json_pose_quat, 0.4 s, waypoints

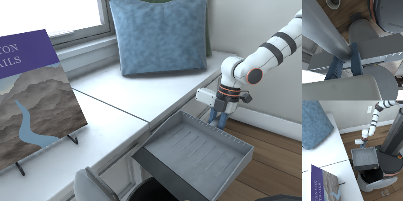R 182 -343 500, 20 12 -97, -51 86 0, 24. Camera 471 133 925, -13 -86 -50, -98 17 -5
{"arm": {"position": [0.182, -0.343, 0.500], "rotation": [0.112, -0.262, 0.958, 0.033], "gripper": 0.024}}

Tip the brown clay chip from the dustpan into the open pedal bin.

{"arm": {"position": [0.198, -0.334, 0.545], "rotation": [0.007, -0.265, 0.964, 0.005], "gripper": 0.000}}
